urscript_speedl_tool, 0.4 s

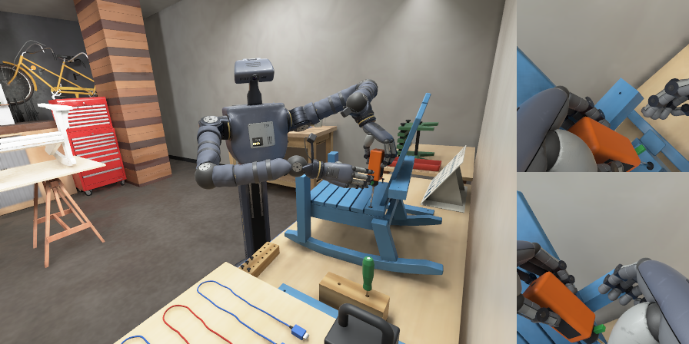R 328 284 828, 82 28 50, 53 -2 -85, 65, tips 15 7 124, 21 87 125, 4 87 125, -12 88 122, -28 89 109. L 391 261 851, -8 100 1, -66 -6 75, 36, tips 16 -22 124, 20 -73 125, 4 -73 125, -13 -72 122, -28 -69 109. Base. Camera 664, -2 30 95, 100 7 0

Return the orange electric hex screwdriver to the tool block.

speedl(in_tool([0.000, 0.000, 0.000, 0.00, 0.00, 0.00]), a=5) # right
rq_move(82) # right
set_thumb([0.000, 0.000, 0.000]) # right
set_index([0.000, 0.000, 0.000]) # right
set_middle([0.000, 0.000, 0.000]) # right
set_ring([0.000, 0.000, 0.000]) # right
set_little([0.000, 0.000, 0.000]) # right
speedl(in_tool([0.003, 0.002, 0.000, 0.02, -0.02, 0.00]), a=5) # left
rq_move(200) # left
set_thumb([0.001, -0.004, -0.003]) # left
set_index([0.001, -0.001, 0.000]) # left
set_middle([0.000, 0.000, 0.000]) # left
set_ring([0.000, 0.000, 0.000]) # left
set_little([0.000, 0.000, 0.000]) # left
set_base([0.000, 0.000, 0.000])
